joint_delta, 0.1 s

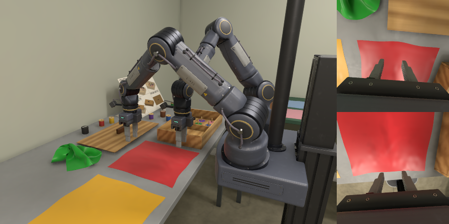R joints -44 49 6 104 -26 45 70, 322 97 105, 0 0 -100, 0 -100 0, 44. L joints -7 50 5 81 -29 56 27, 549 130 96, 0 0 -100, 0 -100 0, 45. Torso joints 529. Base. Camera -9 913 510, 41 -86 -30, -90 -43 1

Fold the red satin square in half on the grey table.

R491529492497494473513500 L497530496485497484506500 B500500500
